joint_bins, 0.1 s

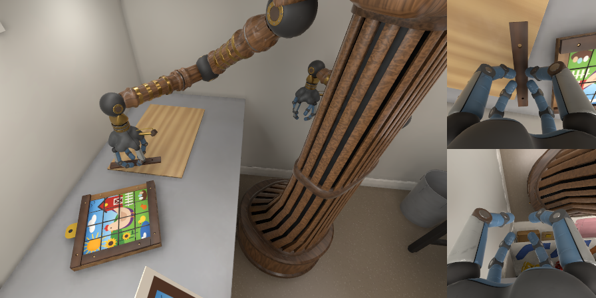R joints -1 -36 1 138 1 -102 -89, 266 -241 23, 0 0 -100, 1 100 0, 50, tips 0 -35 178, 35 0 179, 0 35 179, -35 0 179. L joints 1 52 95 100 -52 -93 -82, 381 700 75, 0 -1 -100, -94 -33 0, 29, tips 0 25 176, 25 -5 176, 5 -24 175, -24 6 176. Torso joints 449. Base. Camera -363 755 785, 59 -41 -70, -56 -83 2

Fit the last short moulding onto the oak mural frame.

128 128 128 129 128 127 128 64 128 128 128 128 128 128 128 128 128 128 128 128 143 128 123 120 127 129 126 19 128 128 128 128 128 128 128 128 128 128 128 128 127 128 128 128
